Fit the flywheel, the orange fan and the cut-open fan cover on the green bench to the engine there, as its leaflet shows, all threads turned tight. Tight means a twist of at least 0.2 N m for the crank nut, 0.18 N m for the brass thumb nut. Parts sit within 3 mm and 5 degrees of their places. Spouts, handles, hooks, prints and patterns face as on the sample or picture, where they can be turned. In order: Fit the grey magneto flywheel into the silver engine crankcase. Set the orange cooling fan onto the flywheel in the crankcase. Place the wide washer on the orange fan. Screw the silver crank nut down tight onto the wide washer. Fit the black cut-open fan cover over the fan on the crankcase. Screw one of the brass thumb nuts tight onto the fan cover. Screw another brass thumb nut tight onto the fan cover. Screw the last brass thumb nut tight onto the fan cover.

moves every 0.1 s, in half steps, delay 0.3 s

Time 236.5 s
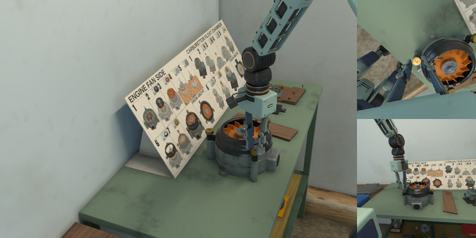C530 R547669496500600501425499566032e580530454

R500500500500392500500
R500500500499392499500
R500500500499392499500
R500500500500390500500
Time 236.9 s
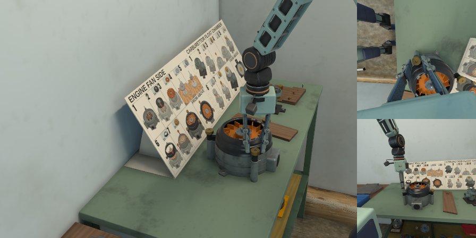C530 R547669496499600501400499500032e583528459

R500500500500392500500
R500500500499392499500
R500500500499390499500
R500500500500392500500
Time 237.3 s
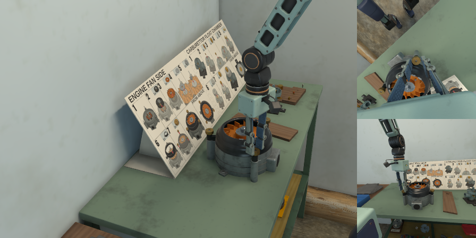C530 R547669496500600501431500427032e587528464

R500500500499392501500
R500500500497392500500
R500500500500390500500
R501500499500392500500
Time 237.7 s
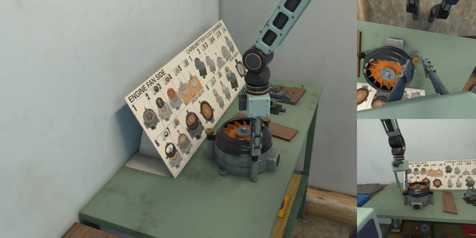C530 R547669496500600501506501400032e590528469

R501500499500392500500
R500502500500390500500
R500502500499392499500
R500502500499392499500
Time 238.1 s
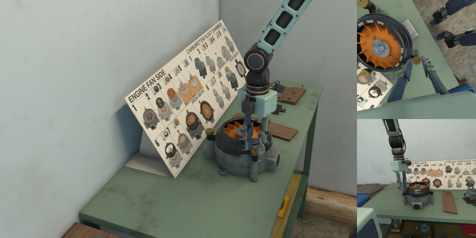C530 R547669496500600501577500436032e594528475

R499502501500392500500
R500504500500392500500
R501502499500416500500
R500502500499460501500
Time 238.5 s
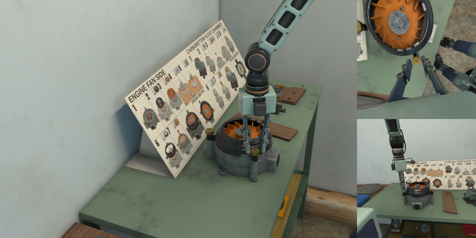C530 R547669496500600500599500513032e597529481

hold
R500500500
hold
R500500500500500500468
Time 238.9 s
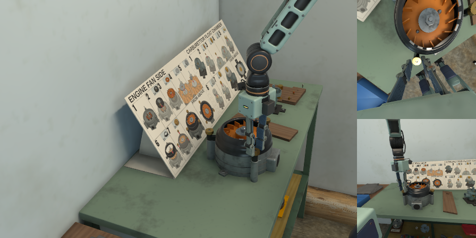C530 R547670496500600500576500565032e600530485

hold
hold
hold
hold
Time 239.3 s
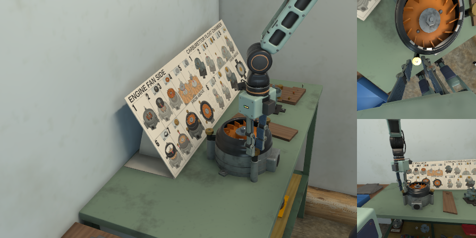C530 R547670496500600500575500566031e600530485

hold
R499500499500526500500
R499500499500570500500e484492474
R499500499500600500500
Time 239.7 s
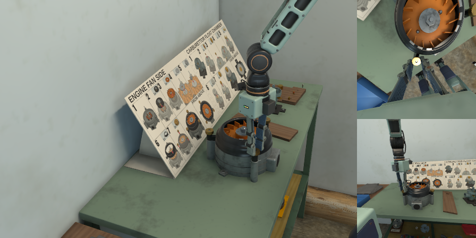C530 R547670496500600500575500566026e600531485

R499500499500608500500
R499500499500610500500
R499500499500610500500
R499500499500610500500
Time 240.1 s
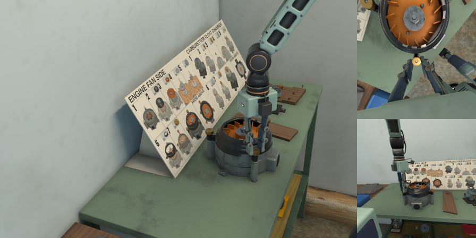C530 R547670496500600500596500528026e598529481

R499500499501612499500
R499500499501612499500
R499500499500610500500
R499500499501610501500
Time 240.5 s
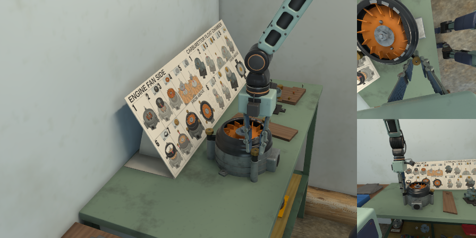C530 R547670496500600500586500449026e594528476

R499500499501610501500
R499500499501610501500
R499500499503610500500
R499500499501610499500
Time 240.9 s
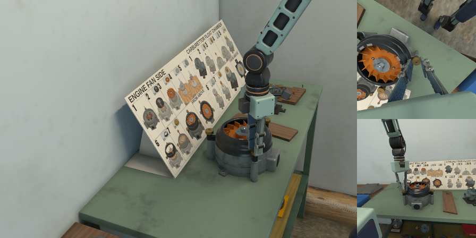C530 R547670496500600500510500401026e589528469

R499500499501610499500
R499500499501610499500
R499500499501610499500
R499500499501608499500
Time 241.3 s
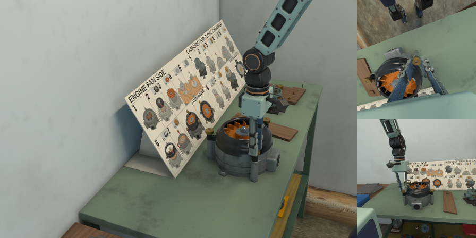C530 R547670496500600500442500419026e587528465

R499500499501610499500
R499500499501612499500
R499500499501612499500
R499500499501610499500
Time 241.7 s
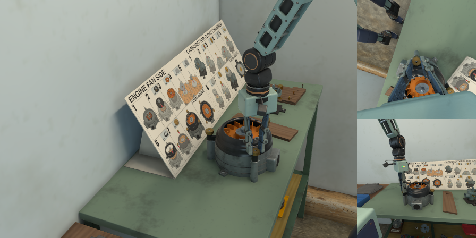C530 R547670496499600500401499487026e583529460

R499500499500610500500
R499500499500610500500
R499500499500610500500
R499500499500602500500e475516463
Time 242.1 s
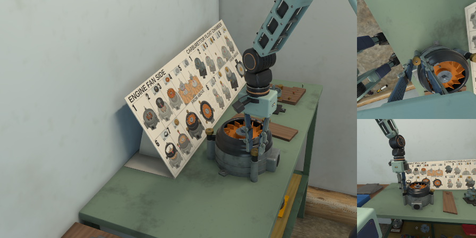C530 R547670496500600501423499564026e579530454

R499500499500582500500
R499500499500562500500
R499500499500548500500
R499498499500532500500
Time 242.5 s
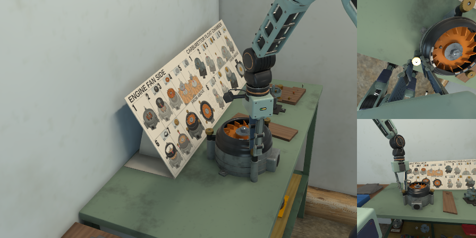C530 R547670496500600500500500600026e573534445

R499498499500516500500
hold
hold
R499498499500500500510
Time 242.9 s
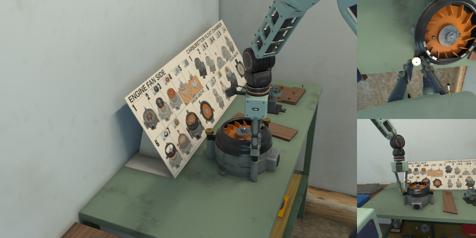C530 R547670496500600500529500596026e572535443

R499498499500500500506
hold
hold
hold
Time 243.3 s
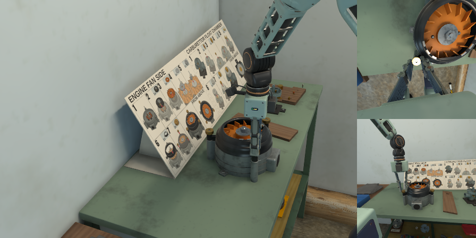C530 R547670496500600500531500595029e572535443

hold
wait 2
R500486500
R500472500
R499464499
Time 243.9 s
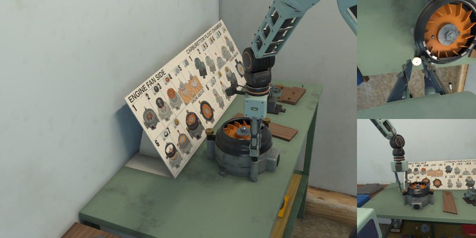C530 R547670496500600500531500595032e572535443

R499468499500498500500
R500480500
R500494500
hold
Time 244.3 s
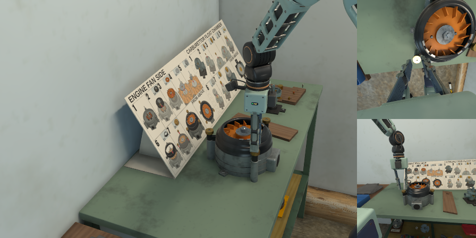C530 R547665496499600500531500595032e575533441

hold
R501480499500500500540
R504458499500500500540
R513436493500500500540
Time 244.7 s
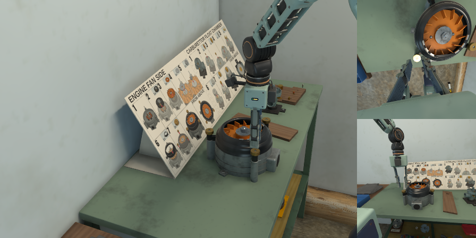C530 R547662496499600500530500595032e576532440

R522426485499500499540
R523434484500500497540
R520452486501500499540
R510478493500500500533
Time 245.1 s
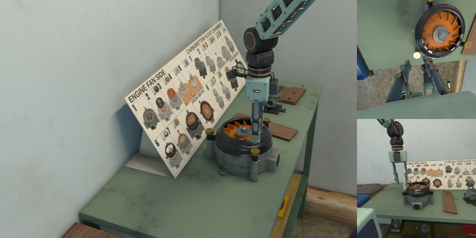C530 R549652495499600500530500595056e588525437

R504492499
hold
hold
hold
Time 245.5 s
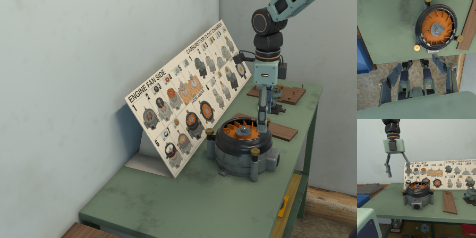C530 R552644492499600501530500595105e596522437

hold
hold
hold
hold
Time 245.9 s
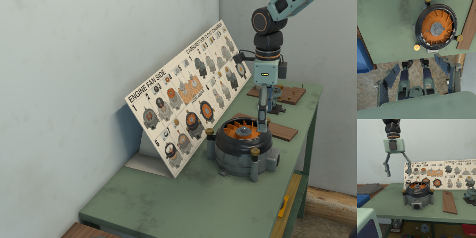C530 R552643493500600500530500595110e596522437

hold
hold
hold
hold
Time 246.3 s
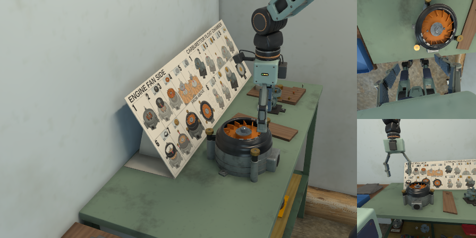C530 R552643493500600500530500595110e596522437

hold
hold
hold
hold
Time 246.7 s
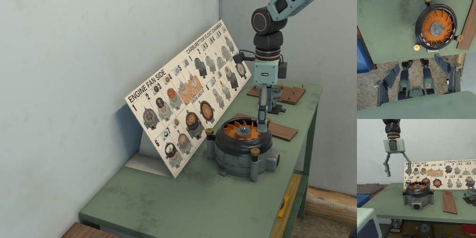C530 R552643493500600500530500595110e596522437

done
